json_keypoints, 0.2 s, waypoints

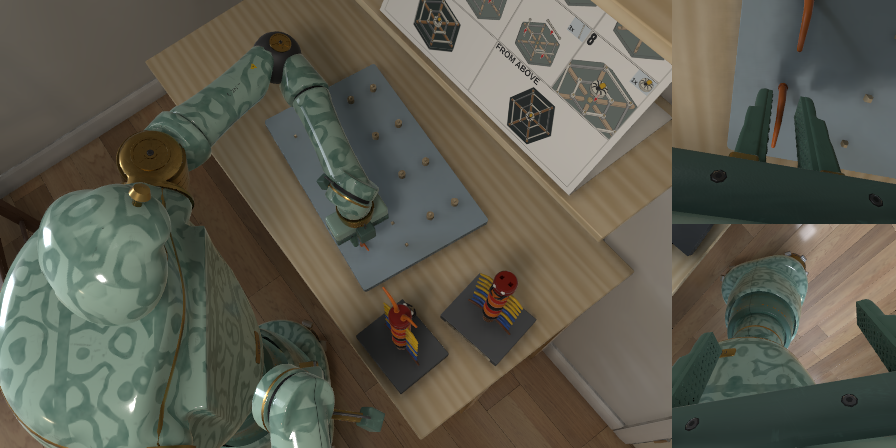R 281 -159 293, 0 0 -100, 0 -100 0, 110. L 368 207 60, 0 -1 -100, 92 39 -1, 20. Base. Camera 399 -243 1187, -6 40 -92, 99 -10 -11
{"right": {"points": [281.6, -158.9, 412.9, 281.4, -94.1, 292.8, 281.5, -224.1, 293.0]}, "left": {"points": [368.3, 208.5, 179.5, 386.3, 215.1, 59.4, 349.6, 199.7, 59.7]}, "base": [0.0, 0.0, 0.000]}

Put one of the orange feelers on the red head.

{"right": {"points": [281.4, -159.3, 412.9, 281.4, -94.3, 292.9, 281.3, -224.3, 293.0]}, "left": {"points": [366.8, 210.3, 162.1, 386.3, 216.7, 42.2, 349.6, 201.2, 42.0]}, "base": [0.1, -0.8, 0.000]}
